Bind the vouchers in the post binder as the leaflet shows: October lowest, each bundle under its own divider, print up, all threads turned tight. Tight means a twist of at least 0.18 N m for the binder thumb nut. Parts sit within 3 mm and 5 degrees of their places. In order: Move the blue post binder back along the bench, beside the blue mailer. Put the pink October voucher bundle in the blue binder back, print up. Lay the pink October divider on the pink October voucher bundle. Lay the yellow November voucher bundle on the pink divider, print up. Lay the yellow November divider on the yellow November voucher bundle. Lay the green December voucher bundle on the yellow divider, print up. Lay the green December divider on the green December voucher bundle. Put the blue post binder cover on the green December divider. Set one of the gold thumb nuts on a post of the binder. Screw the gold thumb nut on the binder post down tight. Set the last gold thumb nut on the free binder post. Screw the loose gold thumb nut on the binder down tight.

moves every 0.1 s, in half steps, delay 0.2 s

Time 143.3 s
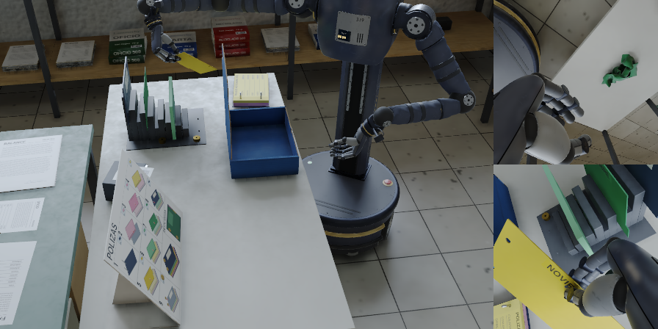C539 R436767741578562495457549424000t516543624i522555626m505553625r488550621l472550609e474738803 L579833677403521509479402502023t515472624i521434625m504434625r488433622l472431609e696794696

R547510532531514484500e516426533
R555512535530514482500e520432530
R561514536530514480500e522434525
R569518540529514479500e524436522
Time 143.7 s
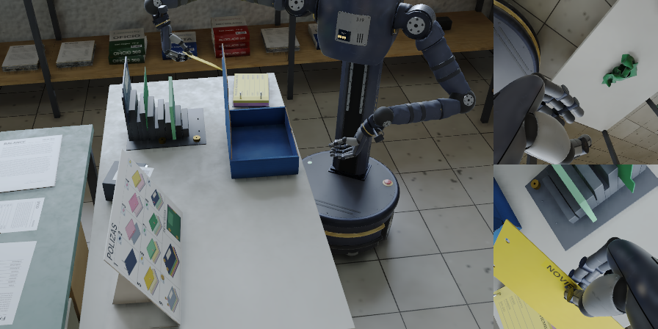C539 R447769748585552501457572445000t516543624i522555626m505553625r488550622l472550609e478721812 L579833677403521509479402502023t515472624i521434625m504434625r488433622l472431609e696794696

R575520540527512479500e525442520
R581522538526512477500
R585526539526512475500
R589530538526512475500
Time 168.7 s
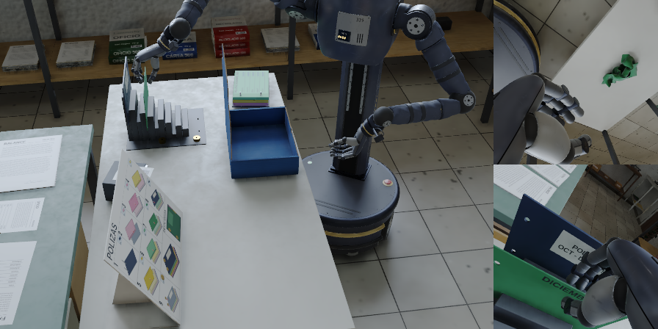C539 R410764693483598488402482493016t515531624i521562626m504562626r488563622l473565609e481691765 L579833677403521509479402502023t515472624i521434625m504434625r488433622l472431609e696794696

Ri500494500m500494500r500495500l500495500
Rt500505500i500494500m500494500r500495500l500496500
Rt500505500i500494500m500494500r500495500l500496500
Rt500505500m500499499r500495500l500496500
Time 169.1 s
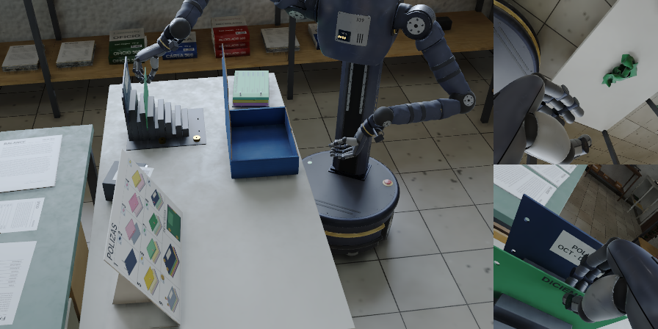C539 R410764693483598488402482493005t515537625i521557626m504557626r488558622l473560609e481691765 L579833677403521509479402502023t515472624i521434625m504434625r488433622l472431609e696794696

Rt500501500i500497499m500497499r500499499l500493500
Rt501511495i500492496m501495497r500497499l500492500
Rt503522490i499486494m501491496r500495498
Rt504529485i498482492m501490495
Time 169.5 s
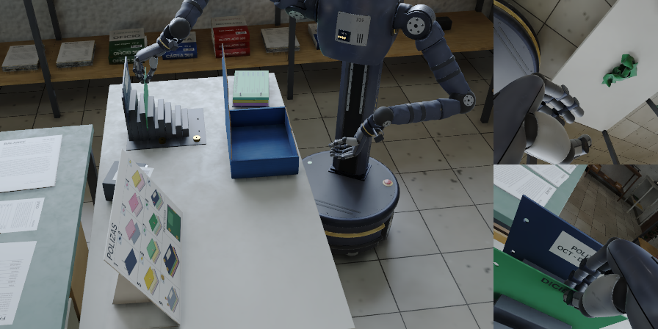C539 R410764693483598488402482493000t515541624i521554626m504555626r488555622l473553609e481691765 L579833677403521509479402502023t515472624i521434625m504434625r488433622l472431609e696794696

Rr501495498
R504496499r501495498l500497499
R506476498
R506450498499500498500
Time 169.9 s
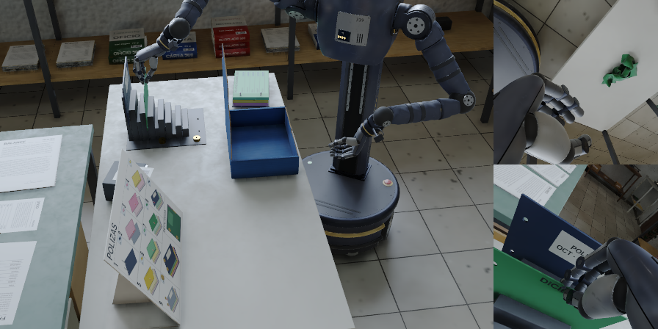C539 R409764694483598489402482492000t517541624i528551625m505553625r487554622l474551610e481691765 L579833677403521509479402502023t515472624i521434625m504434625r488433622l472431609e696794696

R506424498499496496500i492484492
R507422502500494494500
R511436509502490485500
R520456519504488474500
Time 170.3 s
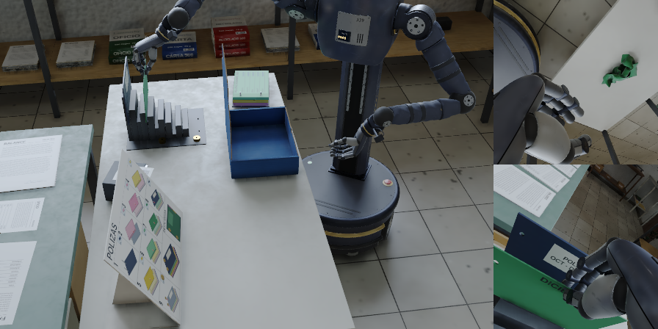C539 R411752693486598488402485490000t515542623i518553626m504552625r488551621l473549609e482688769 L579832677403521509479402502023t515472624i521434625m504434625r488433622l472431609e696794696

R541482540506492467500
R562506558506500465500m500494497
R569520569508506464500
R568528573510508464500e501506556
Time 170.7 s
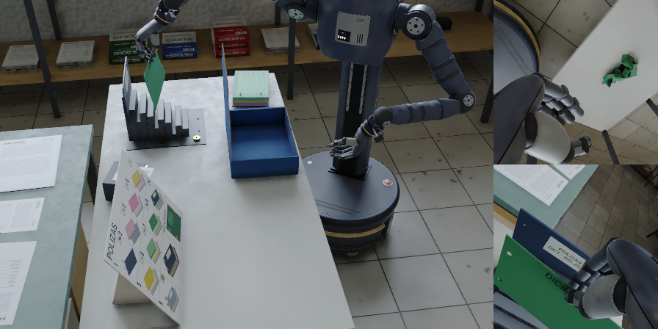C539 R420747701509599492401507485000t515542623i516554625m504552625r488550620l473549609e481689779 L579833677403521509479402502023t515472624i521434625m504434625r488433622l472431609e696794696

R566534572510508464500
R565538570510508464500
R563542570508508464500t503526487i503481492
R562542571508506464500
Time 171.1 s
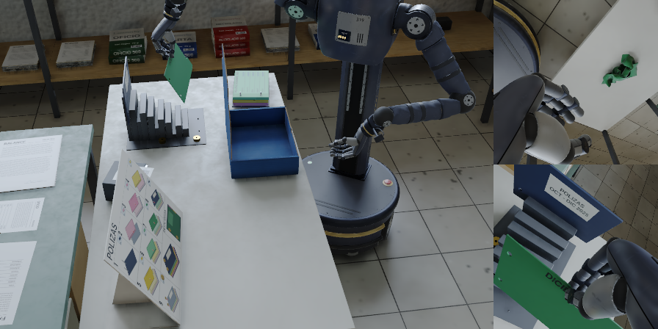C539 R433752715531595496405530491000t515542623i516554626m504552625r488550620l473549609e481690789 L579833677403521509479402502023t515472624i521434625m504434625r488433622l472431609e696794696

R558544568507506462500
R558544566507508462500
R555544563507508462500e501540544
R554544561507506462500m501494497r500497499e505528538
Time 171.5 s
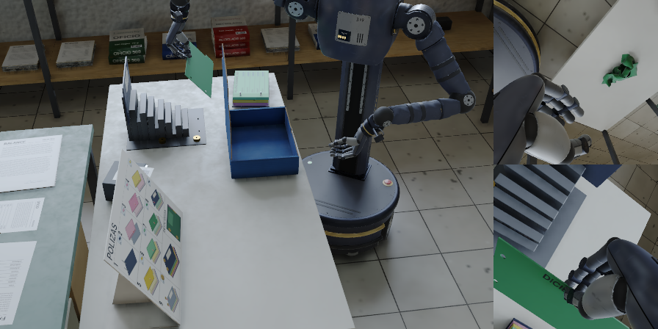C539 R447761730554584499416554497000t516542623i522553626m504552625r488551621l473549609e480699801 L579833677403521509479402502023t515472624i521434625m504434625r488433622l472431609e696794696

R551542558505506463500
R550540554505508463500
R549536552505508463500t501527487r501496498
R549534550505506463500
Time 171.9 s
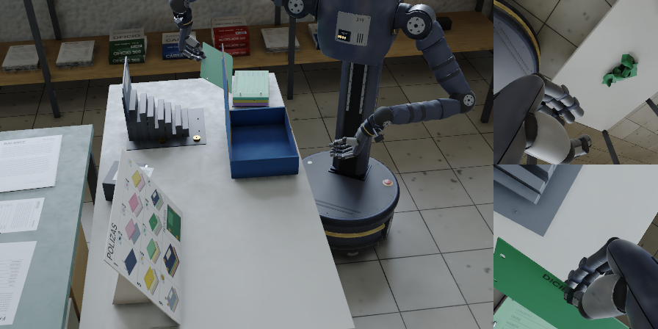C539 R460770743577564498437577504000t516542624i522553626m505552625r487551621l473549609e481707812 L579833677403521509479402502023t515472624i521434625m504434625r488433622l472431609e696794696

R548530546503506463500
R547528544501506464500
R546526542501508464500
R548524540501508464500
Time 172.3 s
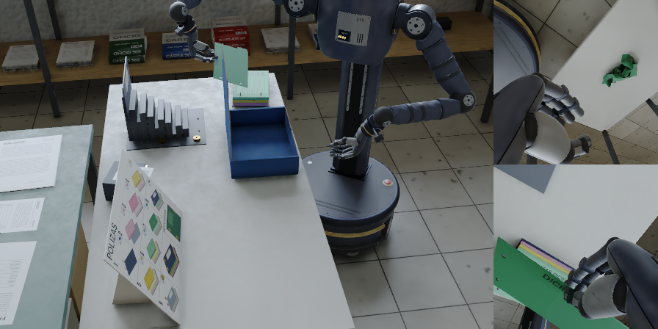C539 R470775752590544496457590508000t516542624i522553626m505552625r488550621l473549609e482706814 L579833677403521509479402502023t515472624i521434625m504434625r488433622l472431609e696794696

R547522538500508465500m500495498
R548520535500508465500
R547524532500508466500
R541532523499506469500
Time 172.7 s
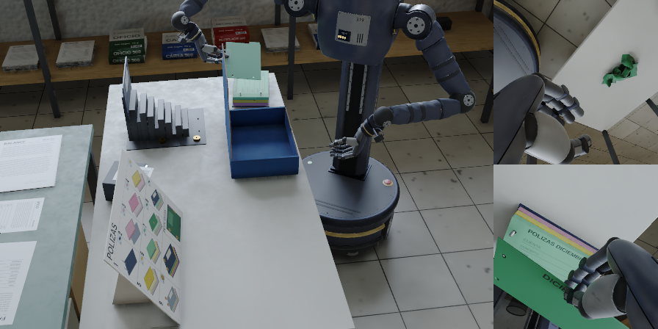C539 R480779761598518490483598510000t516542624i522553626m505552625r488550621l473549609e483706816 L579833677403521509479402502023t515472624i521434625m504434625r488433622l472431609e696794696

R523540508499504482500
R508544493
R501528491
R501510496500500500500r501495498
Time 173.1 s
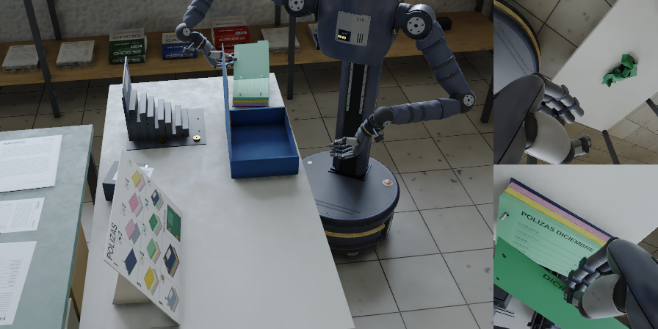C539 R487786764599501486501600510000t516542624i522553626m504552625r488550621l473549609e482710816 L579833677403521509479402502023t515472624i521434625m504434625r488433622l472431609e696794696

hold
hold
R499508482504498505500
R496516466508498512500
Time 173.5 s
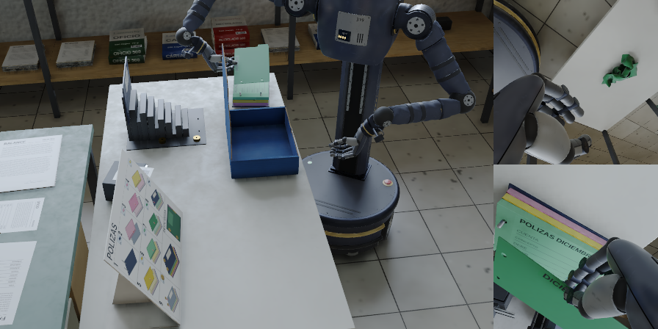C539 R487788763599501486501600510000t516542624i522553626m505552625r488550621l473549609e481713815 L579833677403521509479402502023t515472624i521434625m504434625r488433622l472431609e696794696

R495522464506498513500
R496522474505500509500
R498514486
R501504496501500502500
